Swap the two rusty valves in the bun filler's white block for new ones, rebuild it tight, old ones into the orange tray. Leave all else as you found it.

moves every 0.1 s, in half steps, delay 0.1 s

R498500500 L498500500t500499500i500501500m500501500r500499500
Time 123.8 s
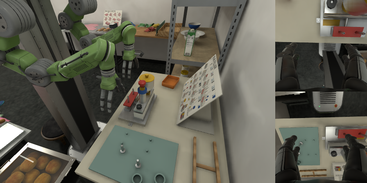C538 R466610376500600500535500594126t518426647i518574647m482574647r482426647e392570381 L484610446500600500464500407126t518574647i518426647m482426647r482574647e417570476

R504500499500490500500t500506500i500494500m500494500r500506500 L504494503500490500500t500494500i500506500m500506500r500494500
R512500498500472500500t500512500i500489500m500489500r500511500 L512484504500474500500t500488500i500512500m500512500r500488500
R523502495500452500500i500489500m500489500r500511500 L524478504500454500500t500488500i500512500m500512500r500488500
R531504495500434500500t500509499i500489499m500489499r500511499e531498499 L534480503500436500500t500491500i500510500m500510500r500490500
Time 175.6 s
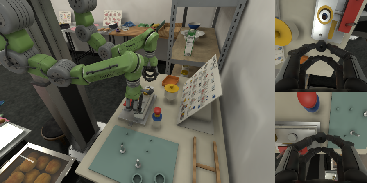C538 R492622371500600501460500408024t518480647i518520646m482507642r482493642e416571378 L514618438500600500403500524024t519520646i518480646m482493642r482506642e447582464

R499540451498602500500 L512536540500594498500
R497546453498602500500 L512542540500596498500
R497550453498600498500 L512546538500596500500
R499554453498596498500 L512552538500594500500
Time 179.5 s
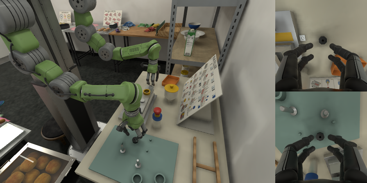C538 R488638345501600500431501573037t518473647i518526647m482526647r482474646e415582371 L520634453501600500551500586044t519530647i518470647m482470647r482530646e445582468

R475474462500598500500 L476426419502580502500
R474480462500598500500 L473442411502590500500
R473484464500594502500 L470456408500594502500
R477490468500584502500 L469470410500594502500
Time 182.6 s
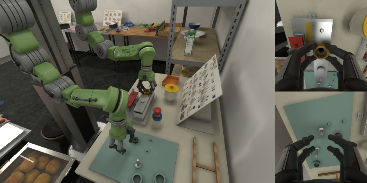C538 R479633330500600500549500587037t518473647i518526647m482526647r482474646e413585367 L508627413500600500593500464018t520516645i518482645m482482645r482518645e445576458

L500462502
L498458502
L499456506
L504462525500506502500
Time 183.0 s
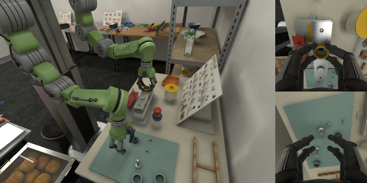C538 R479633330500600500549500587037t518473647i518526647m482526647r482474646e413585367 L508621413501600500593499464018t520516645i518482645m482482645r482518645e446573457

L511470548500514502500
L516484577500520500500
R500498502 L523494599500526500500
L527504613500530500500
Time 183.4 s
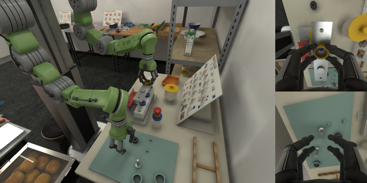C538 R479633330500600501549499587037t518473647i518526647m482526647r482474646e413585367 L511615423500600500590500456018t520516645i518482645m482482645r482518645e445570461

L529512618500530500500
L529522618500530500500e498496528
L527528615500532500500e502496525
L525534613502532500500e509502524
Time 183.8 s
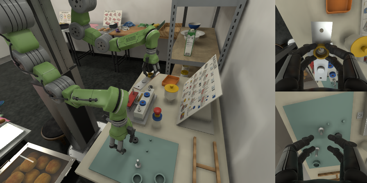C538 R479633331500600500549500587037t518473647i518526647m482526647r482474646e413584367 L518618451500600499576500434018t520516645i518482645m482482645r482518645e444569469

L525542611502530500500i501543471m501544470r501456470e515508522
L526552607500528498500e519510523
L525560601500526498500i501543471m501544470r501456470
L519570586500522498500i501543471m501544470r501456470
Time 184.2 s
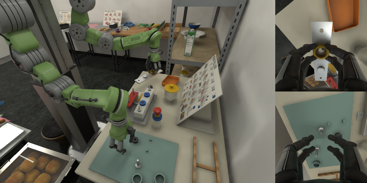C538 R479633331500600500549500587037t518473647i518526647m482526647r482474646e413584367 L523627472500600500561500421018t520516645i518482645m482482645r482518645e446570473

L516576567500518498500i501543471m501544470r501456470
L509572544502512498500i501543471m501544470r501456470
L503558521502506498500i502543471m502544470r502456470
L499542506i502543471m502544470r502456470
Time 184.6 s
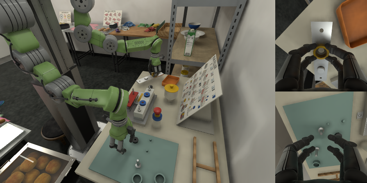C538 R479633331500600500549500587037t518473647i518526647m482526647r482474646e413584367 L527643487500600500550500413018t520516645i518482645m482482645r482518645e451574477

L500528500t497472484i502543471m502544470r502456470
L498514500i502543471m502544470r502456470
Li502543471m502544470r502456470
Li502543471m502544471r502456471
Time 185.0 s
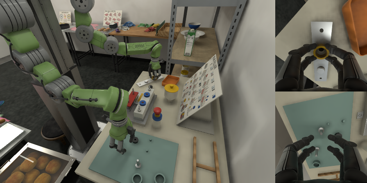C538 R479633331500600500549500587037t518473647i518526647m482526647r482474646e413584367 L528651488500600500549500413018t520516645i518482645m482482645r482518645e452576477

Li502543471m502544471r502456471
L498498500t499478489i502535480m502535480r502465480
Lt499492497i501513495m501513495r501487495
Lt500501500i500500501m500500501r500500501
L498498500t500501500i500499500m500499500r500501500
Lt500501500i500499500m500499500r500501500
Lt500501499i500498499m500498499r500501499
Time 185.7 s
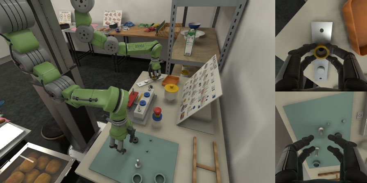C538 R479633331500600500549500587037t518473647i518526647m482526647r482474646e413584367 L528651488500600500549500413023t520519645i518480646m482480646r482521646e452576477

Lt499505500i500494500m500494500r500505500
Lt498509501i500491500m500491500r500508500
Lt498510501i500491500m500492500r500509500
Lt499505501i500495500m500496500r500505500
Li500499500r500501500
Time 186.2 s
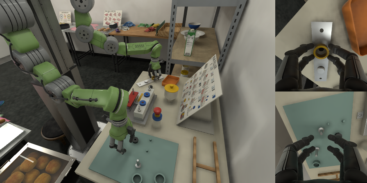C538 R479633331500600500549500587037t518473647i518526647m482526647r482474646e413584367 L528651488500600500549500413039t519527646i518472646m482472646r482528646e452576477

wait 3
L498496500
L498480500
L497462495
L493448481500496500500
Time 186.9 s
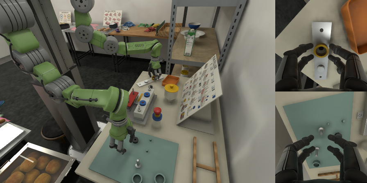C538 R479633331500600500549500587037t518473647i518526647m482526647r482474646e413584367 L528647488501600500549500413042t518529646i518471646m482471646r482529646e451575477

L487442464500490502500
L483438439500484502500
L479440416500478500500
L474444403500474500500
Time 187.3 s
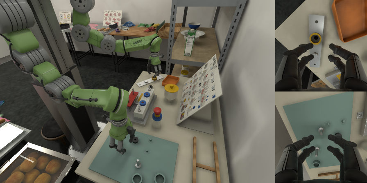C538 R479633331500600500549500587037t518473647i518526647m482526647r482474646e413584367 L525635478501600500556500417042t518529646i518471646m482471646r482529646e448573475

L471450396498472502500
L470458394498470502500
L470464392498470502500
L470468390498470502500
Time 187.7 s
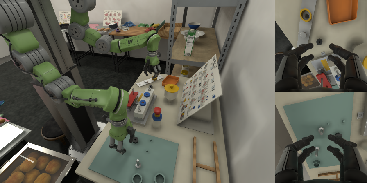C538 R479633330500600500549500587037t518473647i518526647m482526647r482474646e413584367 L519625455501600501573500431042t518529646i518471646m482471646r482529646e443572470

L471472388500470502500
L471482388500470502500
L471492388498470502500
L471508396498472502500
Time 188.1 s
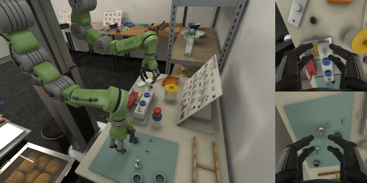C538 R479633330500600500549500587037t518473647i518526647m482526647r482474646e413584367 L513620431500600501586500449042t518529646i518471646m482471646r482529646e444571464

L473522409498476500500
L481538438498482500500
L489546466498490500500
L496544487
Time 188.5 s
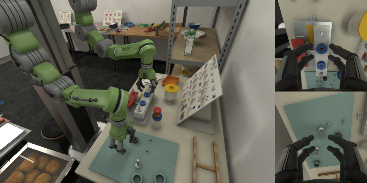C538 R479633330500600500549500587037t518473647i518526647m482526647r482474646e413584367 L508627415500600501593500464042t518529646i518471646m482471646r482529646e446574458

L496534497
L498518502
L498506502498500500500
hold
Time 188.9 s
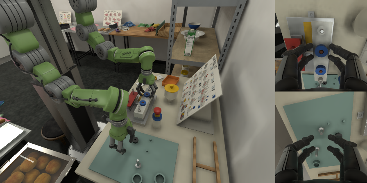C538 R479633330500600500549500587037t518473647i518526647m482526647r482474646e413584367 L508633413500600500593500464042t518529646i518471646m482471646r482529646e445577458

hold
Lt500498500i500502500m500502500r500498500
Lt500492500i500507500m500507500r500493500
Lt500488500i500511500m500511500r500489500
Lt500488500i500511500m500511500r500489500
